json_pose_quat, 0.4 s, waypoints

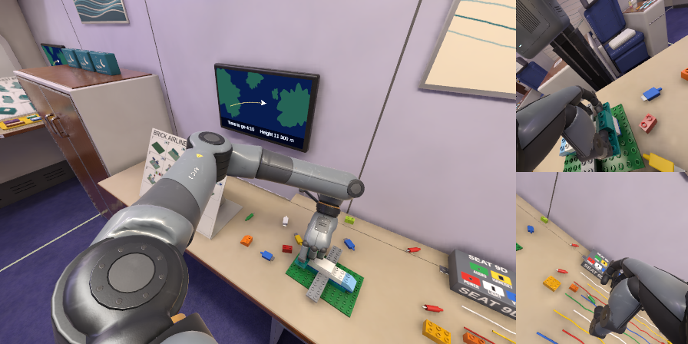R 515 -220 983, 0 0 -100, 98 18 0, 25, tips 17 18 107, 27 75 109, 6 44 75, -13 40 66. L 480 218 841, -1 1 -100, 94 33 0, 15, tips 17 -25 108, 26 -67 109, 6 -45 63, -14 -43 56. Base. Head 45 35. Camera 113 62 1393, 58 58 -57, 71 -71 0
{"right": {"position": [0.515, -0.220, 0.983], "rotation": [0.002, 0.642, 0.767, -0.001], "gripper": 0.025, "thumb": [0.017, 0.018, 0.107], "index": [0.027, 0.075, 0.109], "middle": [0.006, 0.044, 0.075], "ring": [-0.013, 0.040, 0.066]}, "left": {"position": [0.480, 0.218, 0.841], "rotation": [0.008, -0.578, -0.816, -0.003], "gripper": 0.015, "thumb": [0.017, -0.025, 0.108], "index": [0.026, -0.067, 0.109], "middle": [0.006, -0.045, 0.063], "ring": [-0.014, -0.043, 0.056]}, "base": [0.000, 0.000, 0.000], "head": [0.785, 0.611]}

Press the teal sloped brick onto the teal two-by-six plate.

{"right": {"position": [0.515, -0.220, 0.982], "gripper": 0.026, "ring": [-0.013, 0.040, 0.067]}, "left": {"position": [0.480, 0.217, 0.842], "rotation": [0.008, -0.583, -0.812, 0.015], "gripper": 0.001, "thumb": [0.019, -0.042, 0.100], "index": [0.024, -0.049, 0.100], "ring": [-0.013, -0.043, 0.056]}}
